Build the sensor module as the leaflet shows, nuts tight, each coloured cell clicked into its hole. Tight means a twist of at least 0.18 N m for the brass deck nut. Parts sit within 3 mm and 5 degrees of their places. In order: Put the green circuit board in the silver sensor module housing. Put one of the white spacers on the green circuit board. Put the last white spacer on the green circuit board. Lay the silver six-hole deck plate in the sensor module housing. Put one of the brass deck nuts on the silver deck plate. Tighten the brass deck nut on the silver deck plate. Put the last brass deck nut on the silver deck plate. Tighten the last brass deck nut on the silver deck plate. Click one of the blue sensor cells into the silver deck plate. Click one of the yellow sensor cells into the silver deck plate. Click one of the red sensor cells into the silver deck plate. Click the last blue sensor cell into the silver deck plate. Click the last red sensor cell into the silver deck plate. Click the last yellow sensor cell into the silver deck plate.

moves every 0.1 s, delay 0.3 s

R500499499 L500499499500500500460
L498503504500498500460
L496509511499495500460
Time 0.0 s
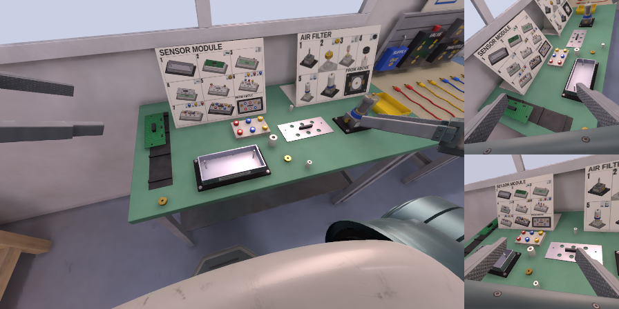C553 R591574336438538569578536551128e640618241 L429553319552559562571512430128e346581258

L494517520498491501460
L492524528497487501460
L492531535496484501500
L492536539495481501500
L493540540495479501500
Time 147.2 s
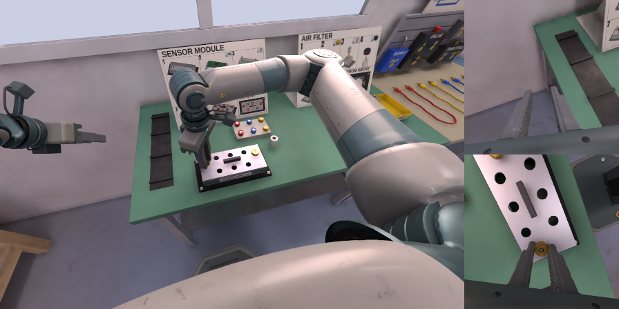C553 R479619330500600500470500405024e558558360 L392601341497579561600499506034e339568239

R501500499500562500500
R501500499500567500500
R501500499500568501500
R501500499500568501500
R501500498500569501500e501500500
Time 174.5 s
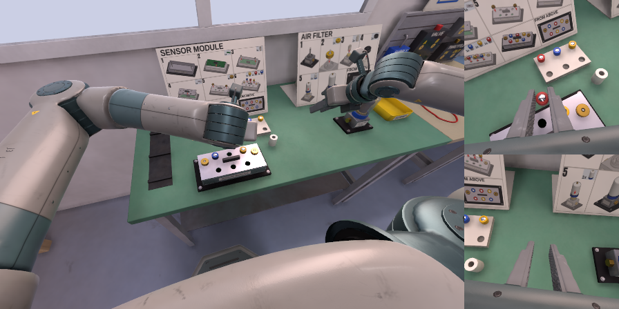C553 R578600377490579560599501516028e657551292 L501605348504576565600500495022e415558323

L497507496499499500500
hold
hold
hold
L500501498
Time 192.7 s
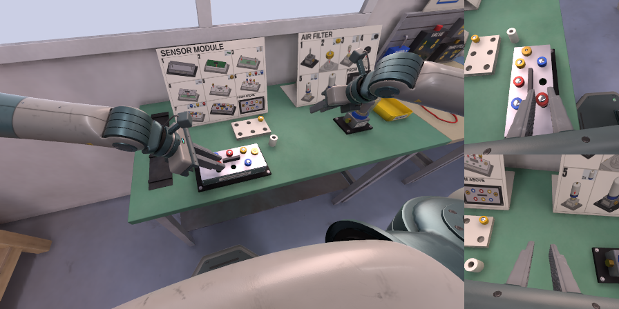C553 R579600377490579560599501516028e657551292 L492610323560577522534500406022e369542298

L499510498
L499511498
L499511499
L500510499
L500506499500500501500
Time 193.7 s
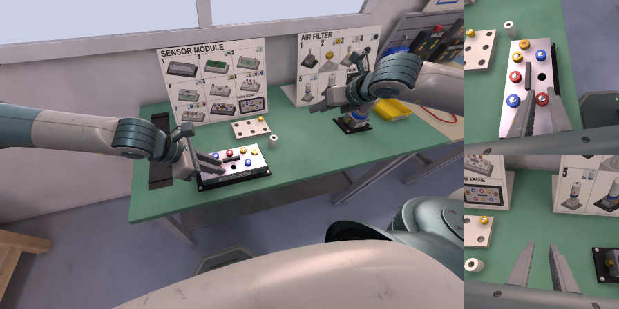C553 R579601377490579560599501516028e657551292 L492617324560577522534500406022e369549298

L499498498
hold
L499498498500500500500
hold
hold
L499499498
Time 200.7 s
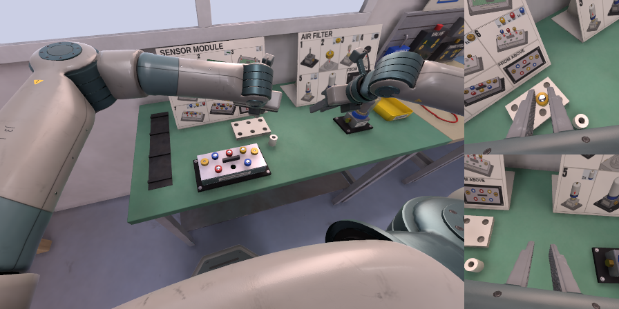C553 R578600377490579560599501516028e657551292 L524601375515575564597499478022e429541325

L471501438500482501500e518478499
L471503439500483501500e524461496
L472506441499483501500e530453493
L475512449499485501500e529469495
L479517458499486501500e528481497
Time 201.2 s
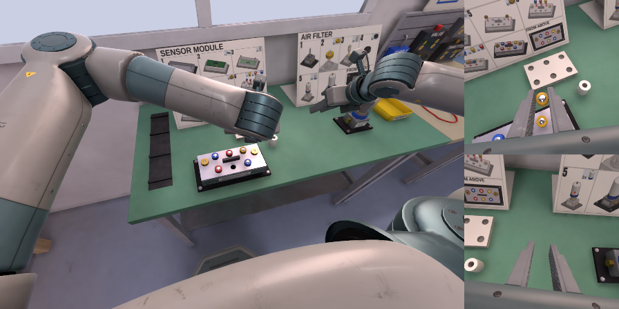C553 R578600377490579560599501516028e657551292 L510600347498575566600499505022e433533325

L486520473499490500500e525489497
L492520485499493500500e519496499
L496514493
hold
hold
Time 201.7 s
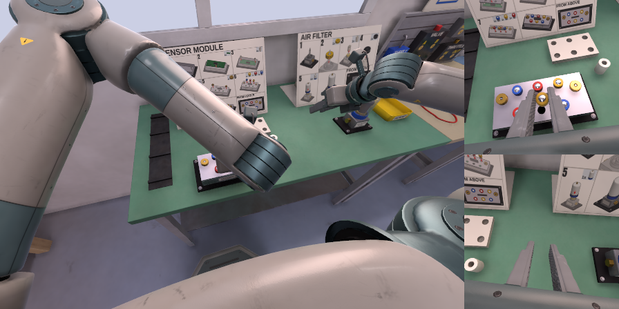C553 R578600377490579560599501516028e657551292 L502606329484575564597499524022e444523323

hold
hold
L499500499
L499502500
L498504500
L498506499
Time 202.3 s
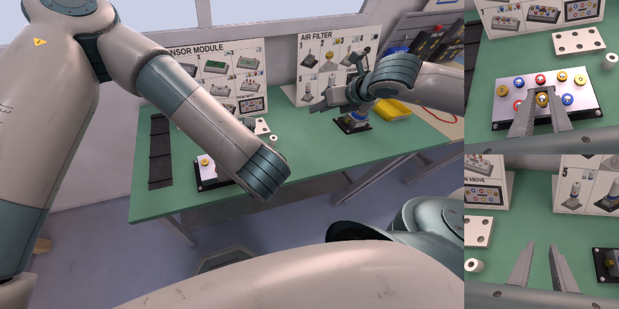C553 R578601377490579560599501516028e657551292 L501610328483576563597500526022e445525323

L499508499
L500509498
L500510499
L499511499
L499511499
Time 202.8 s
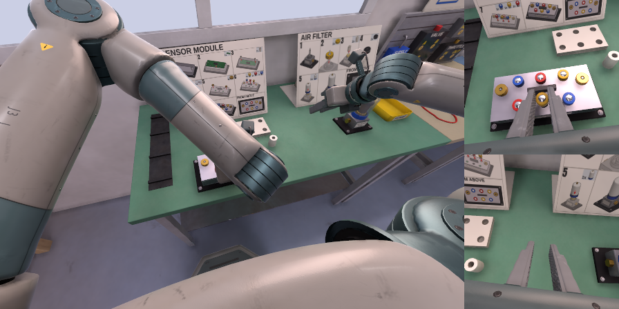C553 R578601377490579560599501516028e657551292 L501612328483576563597500526022e445526324

L499509499
L500506499
hold
hold
hold
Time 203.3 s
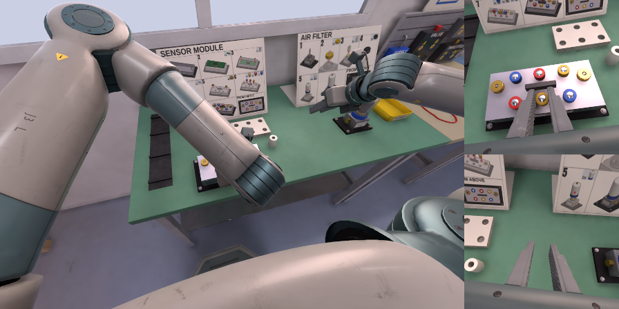C553 R578601377490579560599501516028e657551292 L501617328483575563597500526022e446530325

L499501499
L499498499
hold
hold
hold
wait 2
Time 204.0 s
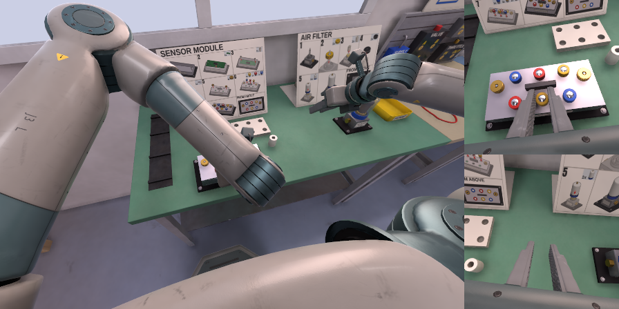C553 R578601377490579560599501516028e657551292 L501616328483576563597500526022e446530324

L499499499500500500514
L499499499500500500506
hold
hold
hold
hold
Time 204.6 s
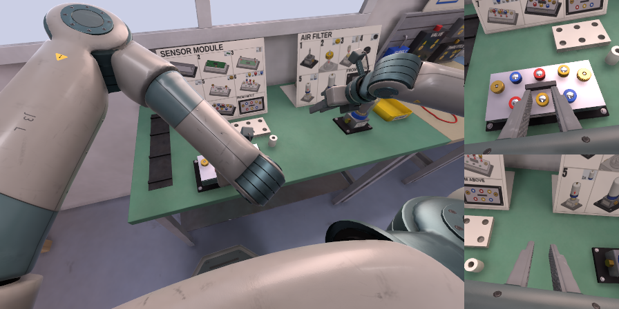C553 R578601377490579560599501516028e657551292 L501616328483576563597500526035e446530324

L500489499e501490497
L500480499500501500532
L500473499500505500500
L501473499500510500500
L502474499499516500500
L503476499499520500500
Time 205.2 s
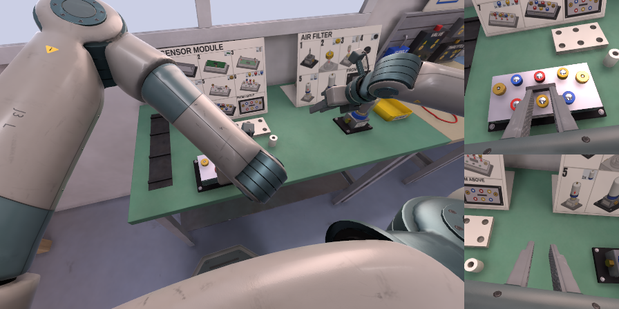C553 R578601377490579560599501516028e657551292 L501612328484576563597500525046e446527324

L503475499498522500500
L503476498498523500500e460480490
L504475498498524500500e457481488
L504476498499524500500e456483487
L504476498499523500500e457486486
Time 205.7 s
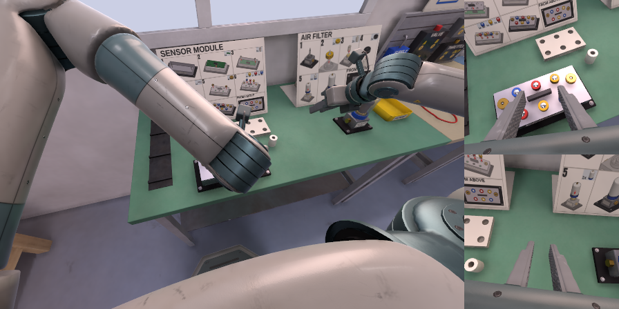C553 R578600377490579560599501516028e657551292 L503601328502577563600500496060e431516320

L503477497498523500500
L503479497498521500500
L502481497499518500500
L502485498499514500500
L502488498499510500500
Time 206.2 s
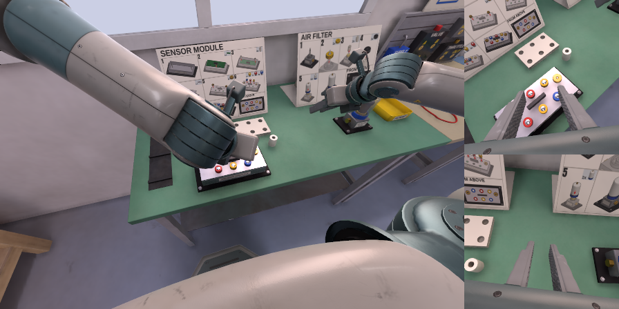C553 R578600377490579560599501516028e657551292 L504592328521579558594501465060e417510316

L501493498499506500500
hold
hold
hold
hold
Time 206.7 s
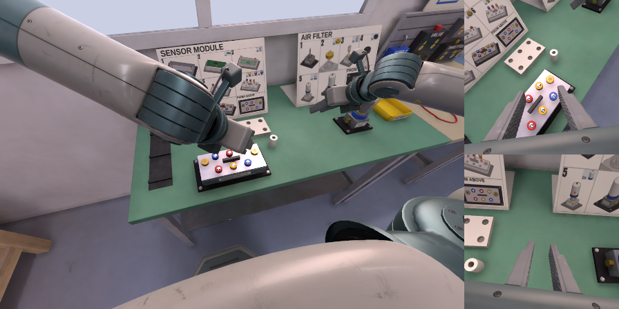C553 R578600377490579560599501516028e657551292 L505586327530580552586500449060e406508311

hold
hold
hold
L499500498
hold
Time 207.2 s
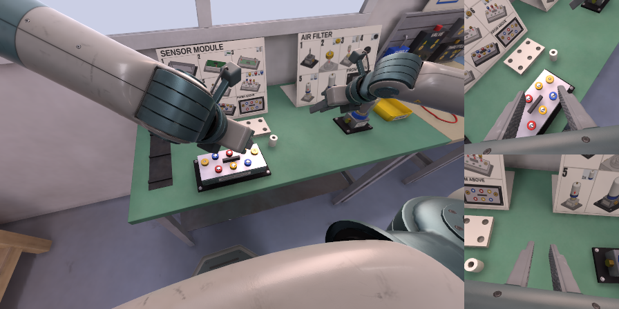C553 R578600377490579560599501516028e657551292 L505586327531580552586500449060e406508311

hold
hold
hold
hold
hold
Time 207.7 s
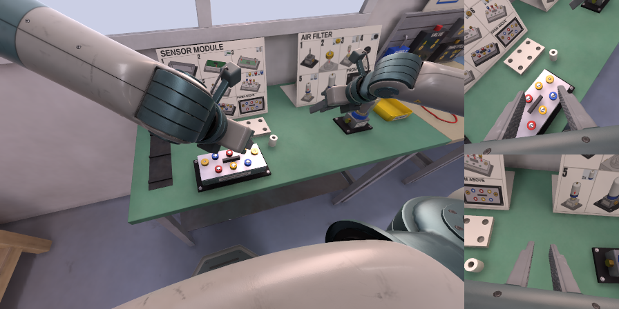C553 R578600377490579560599501516028e657551292 L505587327531580552586500449060e406509311

done
